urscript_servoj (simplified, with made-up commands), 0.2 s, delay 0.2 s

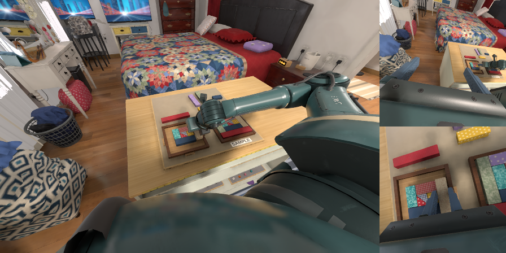R joints 80 67 -97 135 -138 78 88, 420 -259 854, 53 -11 -84, -21 -98 0, 27. L joints 32 76 63 143 -59 105 42, 223 295 1209, 85 -29 -45, -33 -94 -1, 110. Torso joints 332. Base. Head -30 46. Camera 99 -40 1261, 60 -35 -72, -50 -87 0
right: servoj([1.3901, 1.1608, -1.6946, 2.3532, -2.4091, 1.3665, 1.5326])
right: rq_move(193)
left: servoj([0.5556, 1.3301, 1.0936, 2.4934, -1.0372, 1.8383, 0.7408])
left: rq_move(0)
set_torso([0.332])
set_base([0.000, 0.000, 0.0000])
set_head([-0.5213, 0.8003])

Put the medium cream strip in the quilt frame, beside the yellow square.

right: servoj([1.3752, 1.1580, -1.7009, 2.3460, -2.4283, 1.3563, 1.5383])
right: rq_move(255)
set_head([-0.5198, 0.7996])
